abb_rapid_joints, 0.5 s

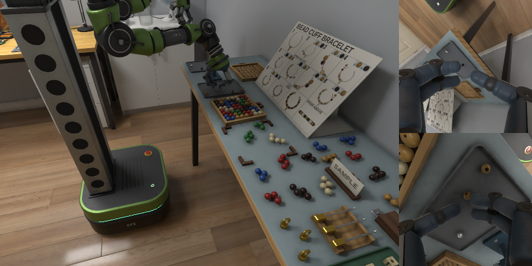R joints -20 2 88 -37 -73 -111, 504 -134 824, 1 1 -100, -73 69 0, 12, tips 0 -15 129, 12 15 130, -12 14 131. L joints 29 3 109 12 -88 -155, 474 343 961, 0 -50 -87, 71 61 -35, 13, tips 0 15 130, 12 -15 131, -12 -14 131. Torso joints 716. Base. Camera 190 -990 1308, 20 75 -63, 97 -26 0
T_ROB_R: MoveAbsJ [-19.8,1.9,88.3,-36.7,-72.8,-111.0], vmax, fine, tool0;
T_ROB_R: g_MoveTo 12.4;
T_ROB_R: Set_thumb [0.0,-15.1,128.9];
T_ROB_R: Set_index [11.5,14.6,130.3];
T_ROB_R: Set_middle [-11.5,14.1,130.5];
T_ROB_L: MoveAbsJ [29.0,3.4,108.9,12.2,-87.9,-154.5], vmax, fine, tool0;
T_ROB_L: g_MoveTo 12.5;
T_ROB_L: Set_thumb [0.0,15.3,129.6];
T_ROB_L: Set_index [11.5,-14.6,131.2];
T_ROB_L: Set_middle [-11.5,-14.0,130.6];
Set_torso [716.1];
Set_base [0.0,0.0,0.0];

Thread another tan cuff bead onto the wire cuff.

T_ROB_R: MoveAbsJ [-21.2,0.2,88.8,-41.1,-67.1,-112.2], vmax, fine, tool0;
T_ROB_R: g_MoveTo 12.3;
T_ROB_R: Set_thumb [0.0,-15.2,128.9];
T_ROB_R: Set_index [11.5,14.7,130.2];
T_ROB_R: Set_middle [-11.5,14.6,130.5];
T_ROB_L: g_MoveTo 12.2;
T_ROB_L: Set_thumb [0.0,15.4,129.6];
T_ROB_L: Set_index [11.5,-14.9,131.2];
T_ROB_L: Set_middle [-11.5,-13.7,130.9];
Set_base [0.1,0.0,0.0];
